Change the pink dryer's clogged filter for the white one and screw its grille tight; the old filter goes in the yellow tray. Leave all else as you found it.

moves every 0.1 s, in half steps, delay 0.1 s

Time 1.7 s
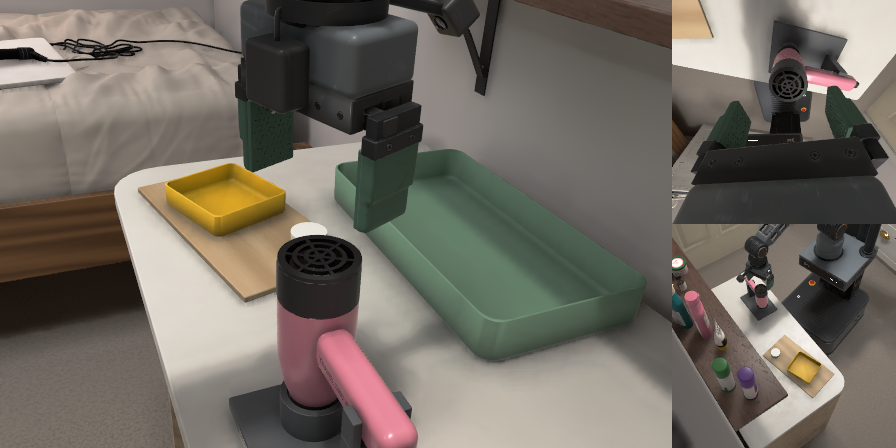C529 R500551344499600501571502430095e432472301

R502502499499502498500
hold
hold
R500502500500500500480
R500518500
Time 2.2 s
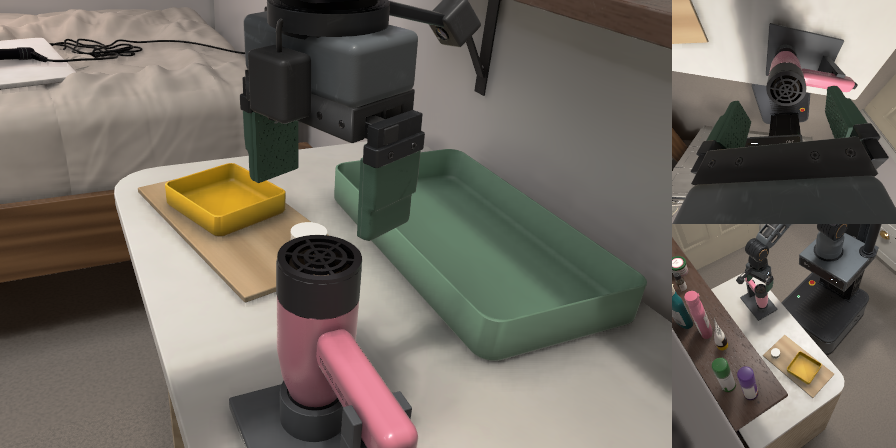C529 R501552344500600500570500429095e433473302

R501536497
R500550496
R500554496
R500548496
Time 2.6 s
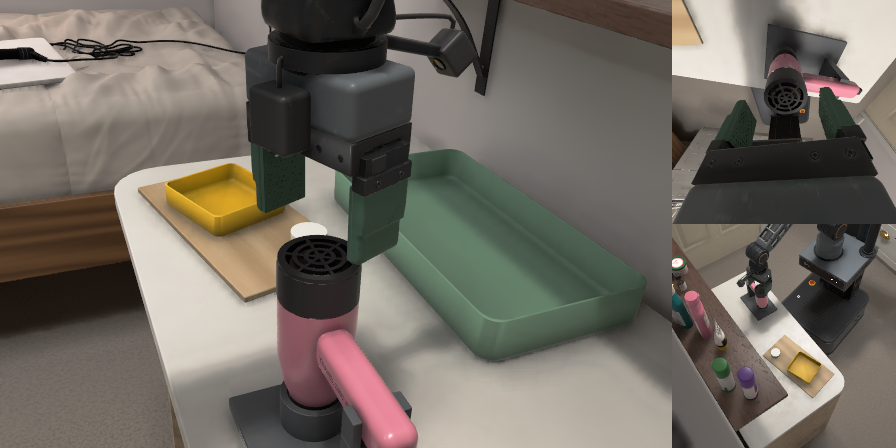C529 R501558344500600500570500429075e434474303

R500540496
R498528497
R499520498500502500473
R500510500
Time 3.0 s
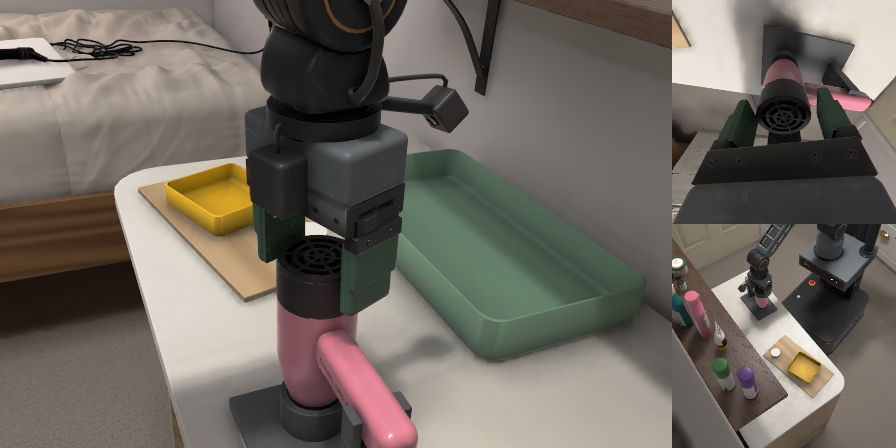C529 R500567343500600500570500429075e437476304

R500504500
hold
hold
R500500500
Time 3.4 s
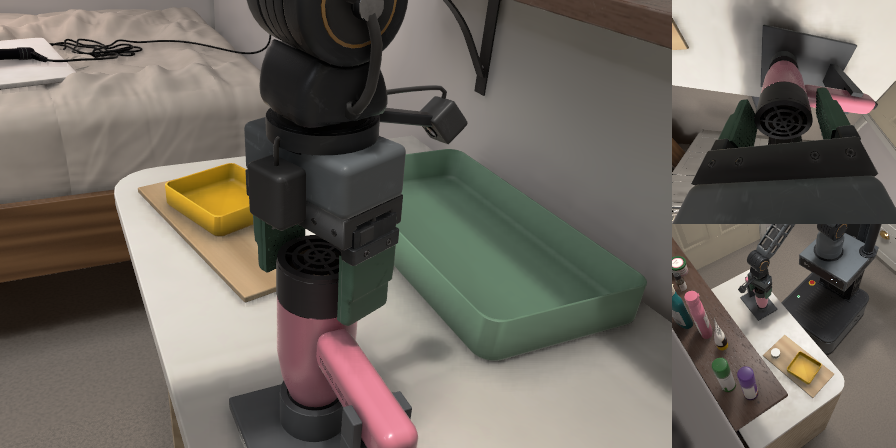C529 R500568343500600500570500428068e437476304

hold
hold
hold
hold
R500500500500452500500
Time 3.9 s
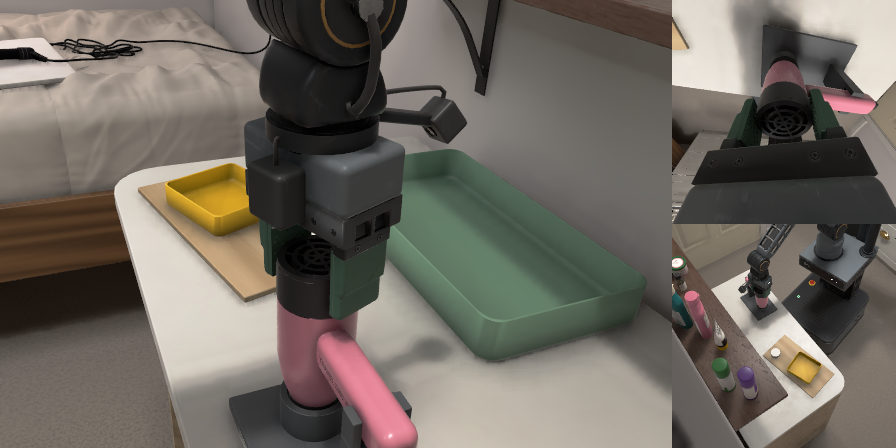C529 R500568343500600500570500428059e437476304

R500500500500406500500
R500500500500384500500
R500500500500384500500
R500500500500384500500
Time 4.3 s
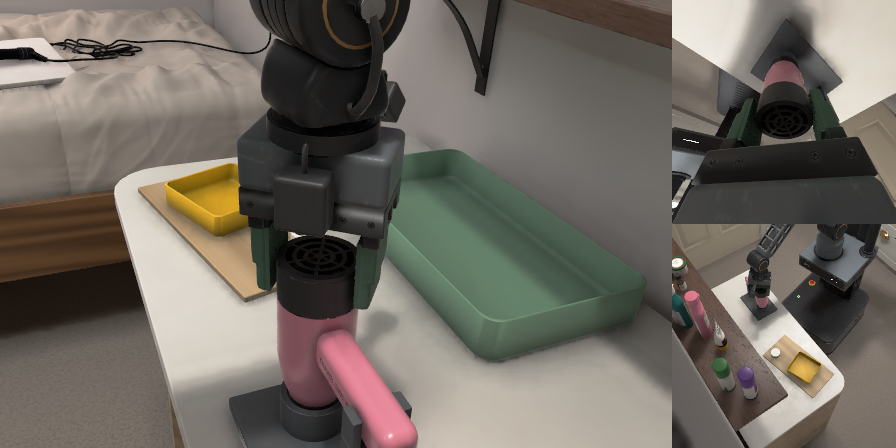C529 R500568343499600501599501484059e437476304

R500500500500384500500
R502500499499386498500
R502500499499386498500
R502500499499384498500
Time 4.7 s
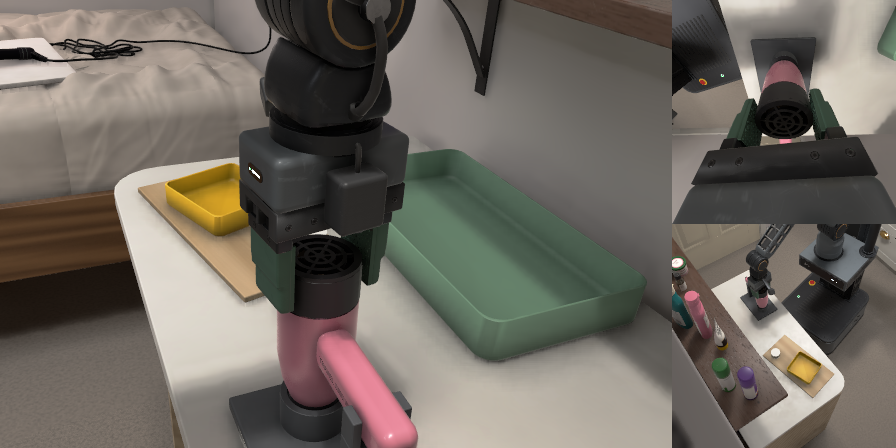C529 R500568343497600501578502562059e438476304

R503500501499384498500
R503500501499386498500
R503500501499386498500
R503500501499384498500
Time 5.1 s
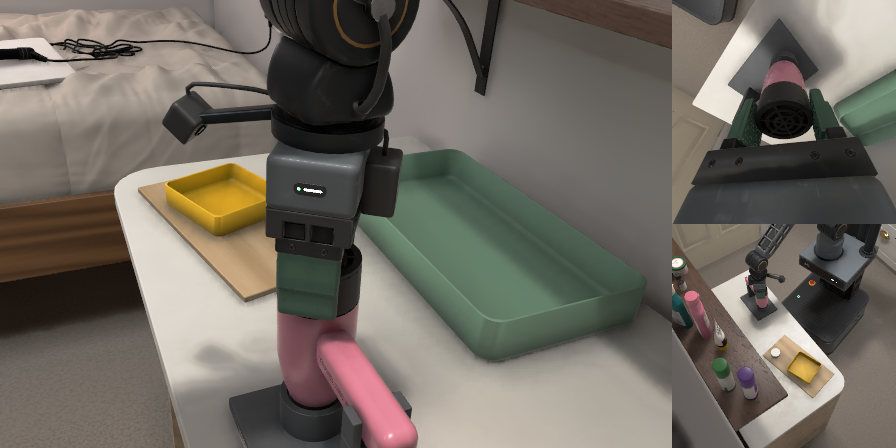C529 R500568343496600499507501600059e438477305

R503500501499384498500
R503500501499386498500
R503500501502384499500
R503500501502384499500
